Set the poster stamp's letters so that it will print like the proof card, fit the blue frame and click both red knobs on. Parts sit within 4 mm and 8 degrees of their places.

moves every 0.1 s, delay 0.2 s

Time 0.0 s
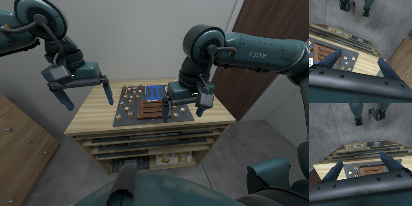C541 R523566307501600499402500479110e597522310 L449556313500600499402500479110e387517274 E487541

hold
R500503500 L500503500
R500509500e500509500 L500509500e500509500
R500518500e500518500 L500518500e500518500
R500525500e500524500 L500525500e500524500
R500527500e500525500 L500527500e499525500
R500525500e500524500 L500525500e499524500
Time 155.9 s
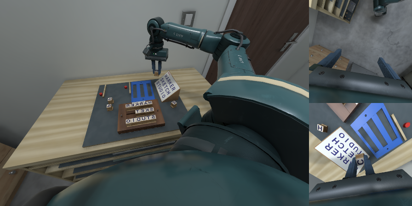C545 R504576386504600500405504531021e565530347 L367573210500600500548500412110e397535142 E454546

R468501439497530499500
R467503439497531499500
R468506439497531499500e476492506
R468514440497530499500
R469522442497529499500
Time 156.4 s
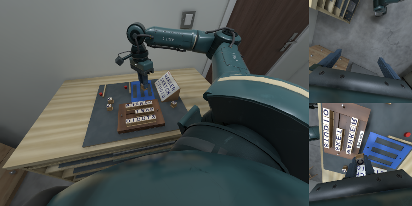C545 R486577351505600494440508580021e558528349 L367573210500600500548500412110e397535142 E454546

R474528452497525500500
R480528464498518501500
R489521480498510501500
R495512492499504500500
hold
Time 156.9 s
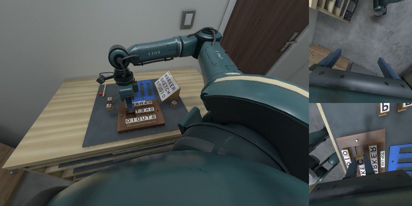C545 R473588327503599489478512597021e544528352 L367573210500600500548500412110e397535142 E454546

R499502500
hold
R500500500
hold
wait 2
R505503502500501500500
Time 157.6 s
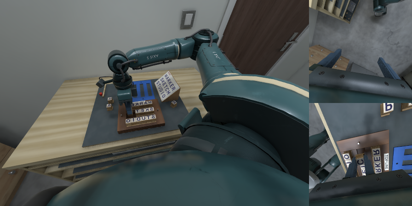C545 R472590326503599488480512597021e543529353 L367573210500600500548500412110e397535142 E454546

R509506503499501499500
R507506503499501499500
R503505501
R500506500
R500508500
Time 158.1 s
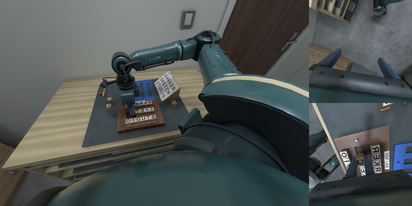C545 R475592327503599487481513597021e545530353 L367573210500600500548500412110e397535142 E454546

R500506502
R500503502501500501500
R499502501506500502500
R500504500511500502500
R501504500509500501500
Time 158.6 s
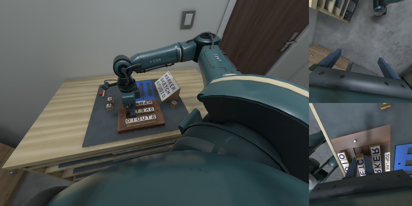C545 R475594327503599487481513597021e545531353 L367573210500600500548500412110e397535142 E454546

R502504501505500501500
R502502501
hold
hold
R501500501500500499510
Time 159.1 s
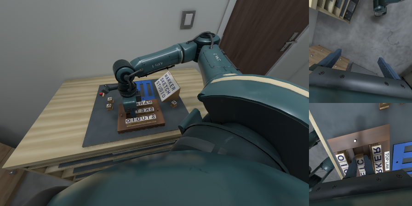C545 R475596327500600500481501598021e545531353 L367573210500600500548500412110e397535142 E454546

hold
hold
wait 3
R500496500500500500505
R500492499
R500485500
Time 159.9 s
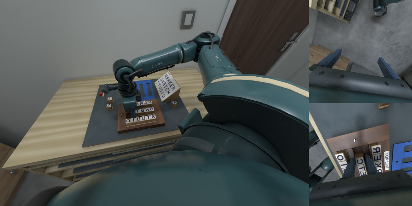C545 R476596327501600499481501598031e545531353 L367573210500600500548500412110e397535142 E454546

R503481501500502500500e506491499
R513485505500509500500e516493497
R525493509500516501500e532499494
R541498517500526501500e551507488
R553500522500534500500e563511480
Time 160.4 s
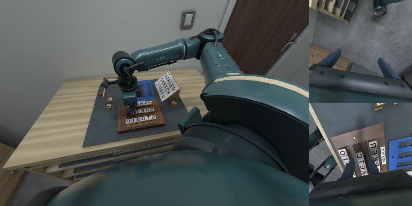C545 R478590328501600500486500599036e548529352 L367573210500600500548500412110e398535142 E454546

R560501524500539500500e568514471
R561501524500539500500
R561502524500539500500
R558504523500537499500
R548508520500531499500
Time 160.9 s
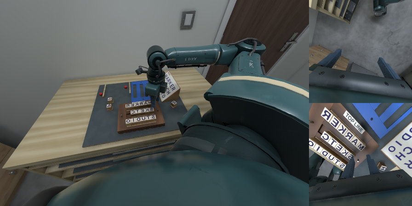C545 R504589338499600500544501590036e579534340 L367573210500600500548500412110e397535142 E454546

R534511515500522499500
R519510508500512500500
R507506503501505500500
R501503501
hold
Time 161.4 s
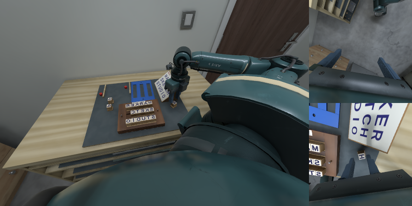C545 R526593347499600500581501559036e597540323 L367573210500600500548500412110e397535142 E454546

hold
hold
hold
R500506500
R500512500500499500500
R500516500
